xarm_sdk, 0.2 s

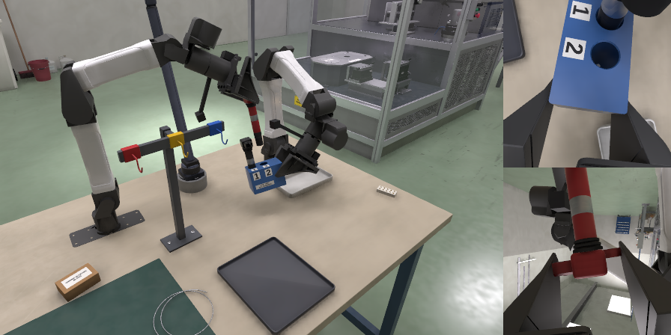R 184 118 1185, 25 86 -45, -96 14 -26, 66. L 252 159 979, -3 -63 -78, -92 33 -23, 60. Camera 920 -380 1493, -71 49 -51, 57 82 -1
right.set_servo_cartesian([184.4, 117.5, 1185.3, -150.6, 58.7, -72.8])
right.set_gripper_position(752)
left.set_servo_cartesian([252.1, 159.4, 979.1, -163.8, -35.9, -119.3])
left.set_gripper_position(679)

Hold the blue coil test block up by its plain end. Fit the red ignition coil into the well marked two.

right.set_servo_cartesian([189.0, 118.9, 1166.0, -150.5, 58.8, -72.6])
right.set_gripper_position(639)
left.set_servo_cartesian([252.3, 159.4, 979.2, -163.8, -35.9, -119.4])
left.set_gripper_position(565)
